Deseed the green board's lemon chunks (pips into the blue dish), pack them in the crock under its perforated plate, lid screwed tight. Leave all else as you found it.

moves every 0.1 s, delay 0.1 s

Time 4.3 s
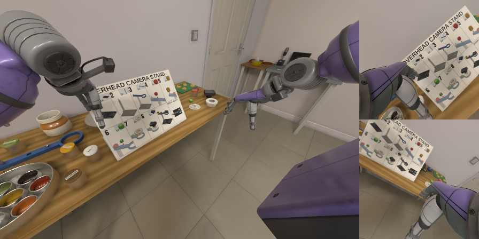C537 R559573342500600500446500584096t515488623i521606624m504606625r487607622e596479269 L437556326500600500554500416096t515512623i521394624m504394625r487393622e407532247 E467537

hold
E509500
E533502
E567503
E601505
E626506
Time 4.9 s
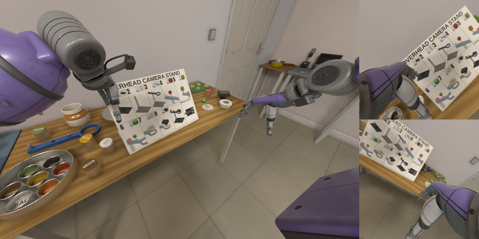C538 R583573326500600500465500594096t515488623i521606624m504606625r487607622e603479247 L460556337500600500535500406096t515512623i521394624m504394625r487393622e414532267 E480538

E637507
E630507
E609506
E576504
hold
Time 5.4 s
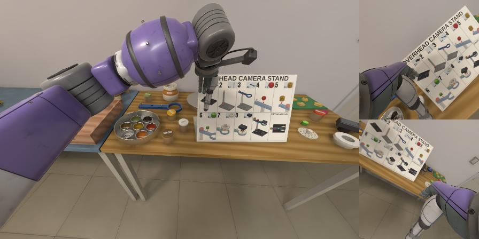C540 R627572258500600500528500596096t515488623i521606624m504606625r487607622e596478182 L535555340500600500472500404096t515512623i521394624m504394625r487393622e456531311 E516540

hold
hold
hold
hold
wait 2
R500497500e499495503 L500497500e503505499
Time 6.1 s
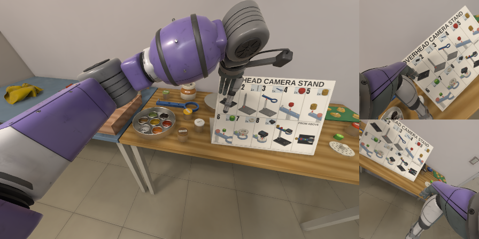C540 R628572250500600500534500594096t515488623i521606624m504606625r487607622e593478176 L542555337500600500466500406096t515512623i521394624m504394625r487393622e461531314 E520540

R500490500e496484508 L500489500e508510498
R500482500e494475510 L500481500501500500500e512510495
R500476500501500500500e493471510 L500476499e514506493
R500474500e493470509 L500475499e515502492
R500478500500500500500e496473509 L500479500e514501491
